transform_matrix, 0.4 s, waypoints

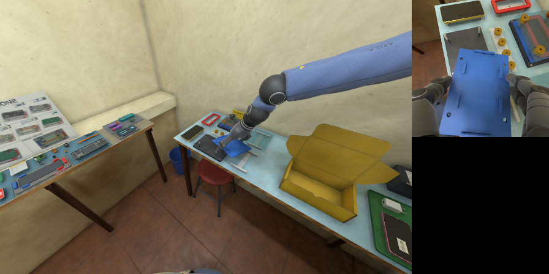R 684 -56 92, 34 27 -90, 65 -76 2, 118, tips 0 -72 177, 15 65 179, -15 74 178. Base. Camera 141 5 579, 76 10 -64, 12 -99 0
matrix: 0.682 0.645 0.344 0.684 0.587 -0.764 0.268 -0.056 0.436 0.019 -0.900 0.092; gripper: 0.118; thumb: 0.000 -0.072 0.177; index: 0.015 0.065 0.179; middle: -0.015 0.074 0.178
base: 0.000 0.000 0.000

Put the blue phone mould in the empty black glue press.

matrix: 0.392 0.868 0.306 0.699 0.744 -0.494 0.449 -0.020 0.541 0.052 -0.839 0.087; gripper: 0.103; thumb: 0.000 -0.064 0.178; middle: -0.015 0.063 0.179
